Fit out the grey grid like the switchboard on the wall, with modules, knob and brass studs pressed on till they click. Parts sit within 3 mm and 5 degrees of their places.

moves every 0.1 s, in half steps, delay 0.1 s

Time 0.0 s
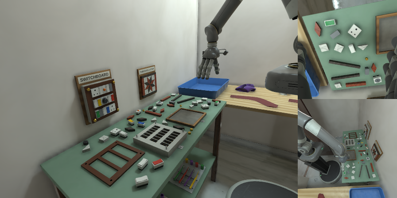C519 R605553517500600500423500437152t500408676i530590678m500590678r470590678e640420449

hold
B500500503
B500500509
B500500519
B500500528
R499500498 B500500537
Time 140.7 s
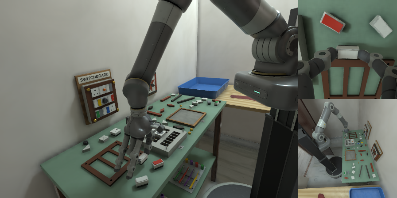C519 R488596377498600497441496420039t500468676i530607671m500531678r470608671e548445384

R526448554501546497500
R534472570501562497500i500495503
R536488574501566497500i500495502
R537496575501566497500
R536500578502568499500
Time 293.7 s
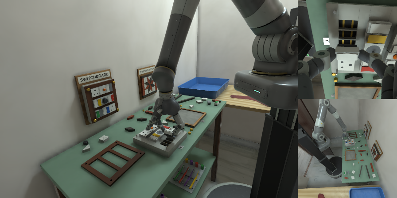C519 R518595410508599513421498561039t500467676i530603673m500530677r470596676e554440377

R498504496516500488500
R499506498511500495500
hold
hold
R500500500
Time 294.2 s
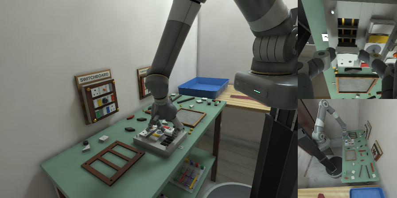C519 R518596410515596524421497561039t500467676i530603673m500530677r470596676e553445368

hold
hold
R500504500
R500508500
R500514500
R500518500e489518492
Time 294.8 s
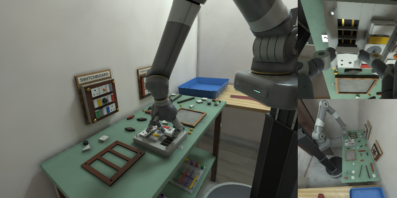C519 R518597410515596524420497560039t500467676i530603673m500530677r470596676e552446368

R501520502
R500520500
R500516500
R500514500
R498512501
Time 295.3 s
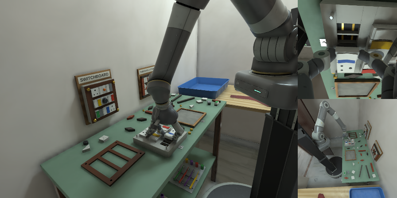C519 R518601410513596525421495561039t500467676i530605672m500530677r470596676e551449366

hold
hold
R498514501
R498518501
R498518501498500492500
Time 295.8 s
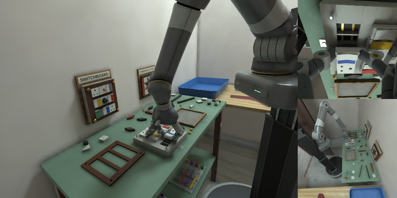C519 R518601410512596525421494561039t500467675i530606672m500530677r470596676e551449366

hold
hold
R497508504
R497500504
R496486502
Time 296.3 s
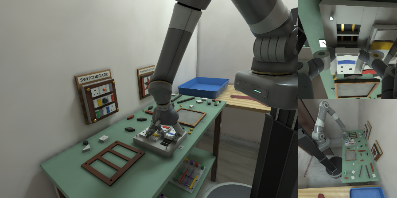C519 R518601410512596526421494560039t500467676i530605672m500530677r470596676e551449365

R498474501
R501474502
R501480502
R500490500
R500498500499500498500
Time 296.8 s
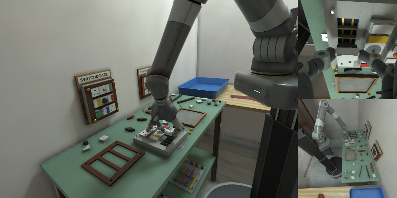C519 R518596410515596525420497561039t500467676i530604673m500530677r470596676e553446367

R500500500
hold
hold
R500494500
R499486498
R493478490502500499500
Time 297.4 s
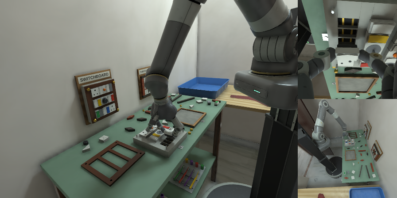C519 R518595410516596524420498561039t500467676i530604673m500530677r470596676e554445367

R481474480
R465480461505500497500
R453490445509500496500
R441500431508500494500
R436508424508500494500
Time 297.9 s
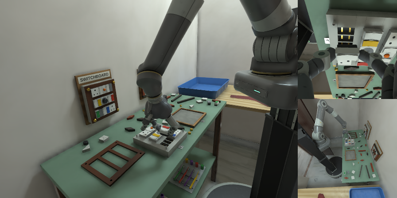C519 R509590400518594529420497561039t500467676i530604673m500530677r470596676e555449358

R441520435509500496500
R455532449507500496500
R473542469
R489544487
R497534499
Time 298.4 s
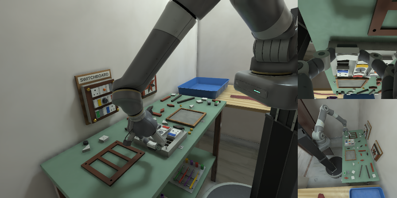C519 R497598386522591534420497561039t500467676i530604673m500530677r470596676e549464351

R501520502
R500508500501500502500
hold
hold
hold
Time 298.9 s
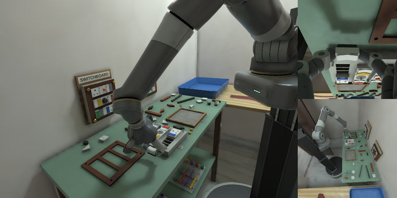C519 R497602386521591534420496560039t500467676i530604673m500530677r470596676e549466350

R501502502
R500506500
R500510500
R500514500
R501520502498498501500
R501522502
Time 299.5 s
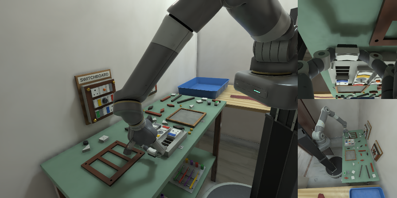C519 R497605386521592534420496560039t500467676i530604673m500530677r470596676e547468350

R500520500500500500500
R500518500
R500512500
R500506500
hold
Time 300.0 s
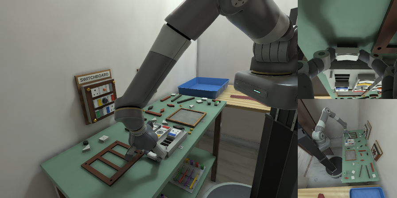C519 R497609386521592534420496560039t500467676i530604673m500530677r470596676e546471350

hold
Rt500509498i500503498m500486497
Rt500503499i500501499m500495499
Rt500499500i500501500m500501500
Rt500498500m500502500
Rt500497500m500503500
Rt500496500m500503500
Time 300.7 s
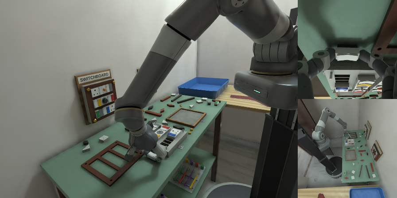C519 R497609386521592534420496560044t500465676i530603673m500532678r470596676e546471350

Ri500502499m500503500r500504498
Ri500509494r500513493
Ri500512491m500502500r500520489
Rt500499500i500508494r500520488
Ri500513490r500515489
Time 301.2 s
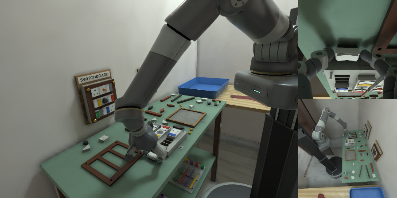C519 R497609386521592534420496560050t500462676i530610669m500536678r470611668e546471350

Rr500509493
Ri500511491
hold
R499492498i500504496r500505496
R498482496i500505496r500504496
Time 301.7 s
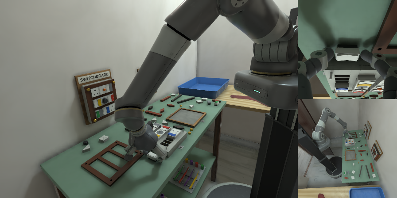C519 R497609386521592534420496560051t500462676i530620661m500536678r470621660e546471350

R494466492r500503497
R493450490498500501500
R497434495492500506500
R504428503484500512500
R510450511471498519500
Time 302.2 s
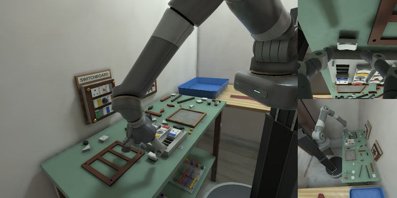C519 R496596384517594530420496560051t500462676i530625657m500536678r470624657e552456354

R514480515461496526500
R512498516466498526500
R509502513474500519500
R504510505485500510500
R501516502
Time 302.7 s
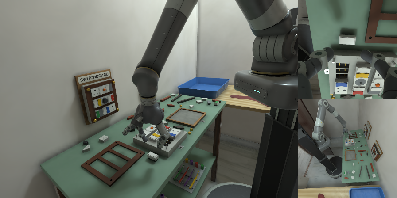C519 R499592387497600503420496560051t500462676i530625656m500536678r470625657e554441375

hold
R500504500
hold
hold
R500506500
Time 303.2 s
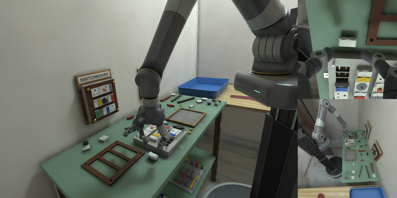C519 R499594387497600502420496560051t500462676i530625656m500536678r470625657e553442376

R500514500
R498528501501502502500
R497540499501504502500
R497544499
R498542501
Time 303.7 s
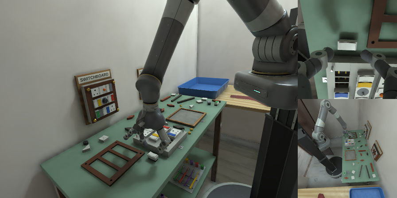C519 R498601387497600503421496561051t500462676i530625656m500536678r470624657e548447375

R499532503
R500518500
R500506500
R500502500
hold
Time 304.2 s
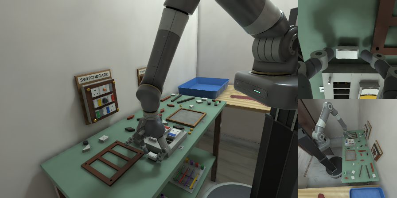C519 R498608387497600503421496561051t500462676i530625656m500536678r470625657e545451376

hold
Rt500504500m500496500
Rt500505500m500490500
Rm500495500
Rt500505500m500495500
Rt500502500i500499501m500497499
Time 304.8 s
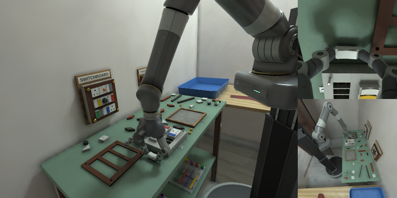C519 R498608387497600503421496561042t500466676i530625656m500531678r470624657e545451376

Rt500506498i500495504m500489497r500495504
Rt500511497i500493506m500482494r500493506
Rt500512497i500493506m500481494r500493506
Rt500513497i500492506m500481495r500492506
R502500499i500492506m500481495r500492506
R502502499i500492506r500492506
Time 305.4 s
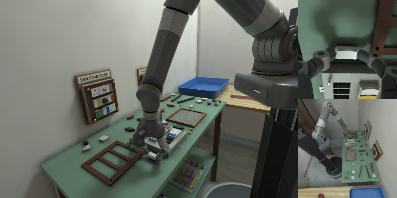C519 R498608387497600503421496561039t500467676i530616664m500529678r470616664e545451376

R500502500i500492505m500481494r500492505
Rt500512497i500492505r500492505
R500496500i500492505r500492505
R500484500i500492505r500492505
R500464500
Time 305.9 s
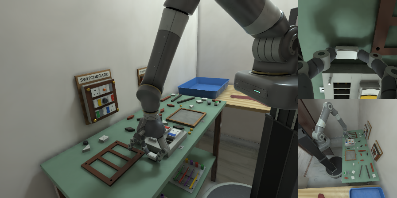C519 R498607387497600503421496561039t500467676i530604672m500529678r470604672e546450376

R503446501
R511432508
R520426523
R545444551
R565470577
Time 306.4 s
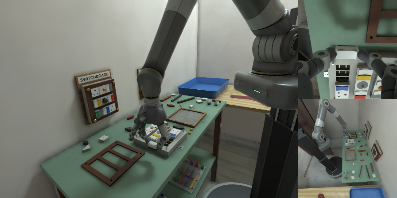C519 R501590390496600503421495561039t500467676i530600675m500529678r470599675e557436379

R570490584
R563502574
R547516555
R531524536
R516524519
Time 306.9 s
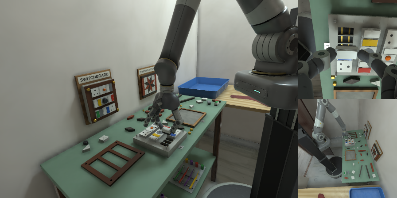C519 R518590409496600502421495561039t500467676i530599675m500529678r470599675e558432393

R504520505
R500510500
hold
hold
R500502500
R500506500500498500500
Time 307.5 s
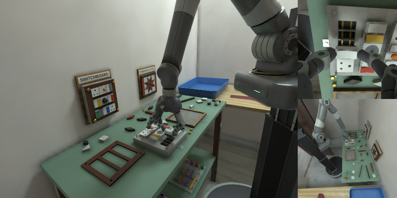C519 R519594411497600503421496561039t500467676i530599675m500529678r470599675e556434394

R500512500
R500516500
R500520500501500502500
R500524500
R500524500
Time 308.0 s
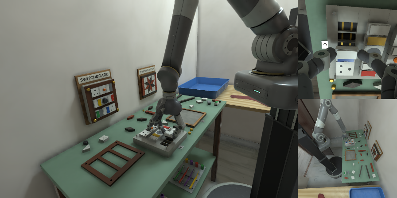C519 R519598411496600503420495560039t500467676i530599675m500529678r470599675e553437396

R500518500
R501512502
R500510500
hold
hold
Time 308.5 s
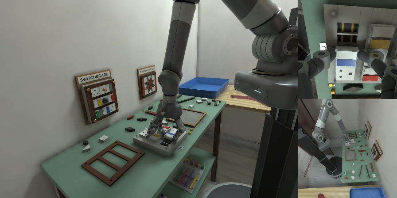C519 R519601411496600503420495560039t500467676i530599675m500529677r470599675e551438397

hold
Rt500506499m500491498
R500504500t500499500m500499500
R500502500t500498500m500501500
Rt500497500m500502500
R502500499t500497500m500503500
R502498499
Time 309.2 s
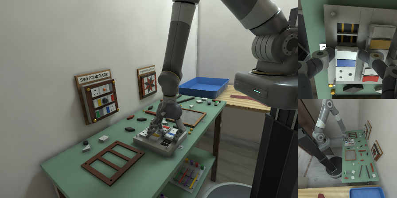C519 R519601410496600503420495560044t500464676i530599675m500531677r470599675e551438397

R500494500m500503500
R500488500t500500499
R500478500t500501500i500507496m500502500r500507496
R501472502499500498500t500500501i500514491m500502501r500514491
R498478501496502495500t500500501i500519487r500519487
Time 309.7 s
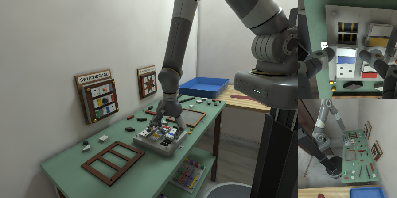C519 R519597411496600503420495560048t500463676i530605672m500534677r470605672e554435396

R496488502494502492500i500517487r500517487
Ri500512490r500513490e499504494
Ri500507494
Ri500504497r500504497
Ri500503498
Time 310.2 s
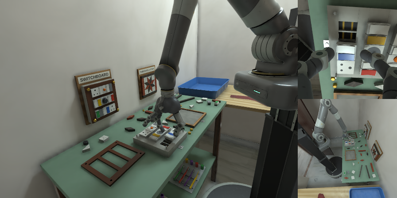C519 R519595411500600500421500561049t500463676i530623658m500535678r470624658e555435395

Rt500505500m500496500r500501499
Rt500513500m500488500
Rm500488500
R500502500t500513500m500488500
Rt500505498i500499501m500494498
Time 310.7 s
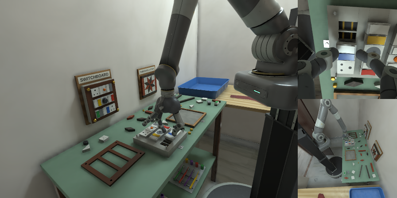C519 R519595411500600500421500561026t500474676i530625657m500524678r470625657e555435395

R500502500t500518493i500496503m500474489r500495504
R500502500t500503499i500499500m500497499r500500501
R500504500t500516494i500497502m500479491r500497503
Rt500496503i500503498m500508506r500503498
R500502500t500506498i500500501m500490497r500499501
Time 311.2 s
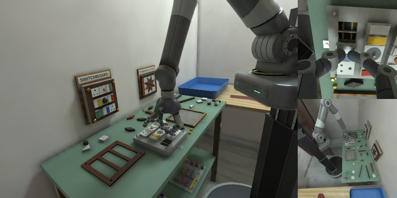C519 R519596411500600500421500561000t500487672i530623658m500507673r470623658e554436395

Rt500511496i500493506m500484493r500494505
R500502500t500496502i500501499m500507503r500501499
R500502500t500494503
R500504500i500505495m500511504r500508493
R500506500r500505496
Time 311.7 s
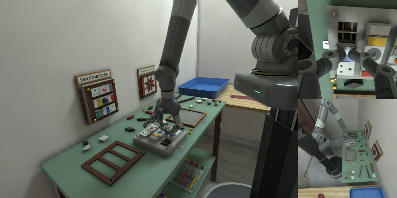C519 R518597411500600500421500561007t500483675i530624658m500514677r470622659e554436395

R502512499
R500520500t500497501m500505502
R500526500m500506503
R500530500t500499501m500506503
R502532499t500506498i500498502m500497500r500497503
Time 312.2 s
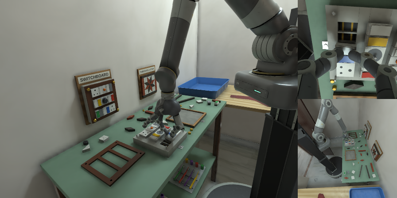C519 R519598411500600500421500561008t500484674i530624657m500515676r470625657e552438396

R500528500t500509497i500496504m500485494r500493506
Rt500514495i500493506m500476489r500493506
R495526504t500515495i500492506m500476488r500492506
R492524506t500511497i500492506m500484492r500492506
Rt500491506i500507495m500511505r500507494
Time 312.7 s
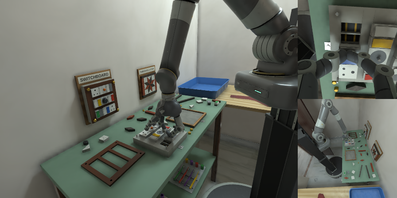C519 R520599410501600499421501561000t500488671i530616664m500506673r470615665e551438396

Rt500489507i500508494
Rt500488508i500508494
Rt500488507m500510504
Rt500488507m500510504
Rt500487507m500510504
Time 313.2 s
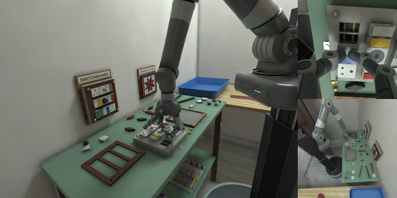C519 R519599410501600499421501561003t500485673i530624658m500511676r470624657e552438396

R496502500500500500500t500486507m500511504
Rt500486507m500511504
R502508499
Rt500501500
Rt500505498
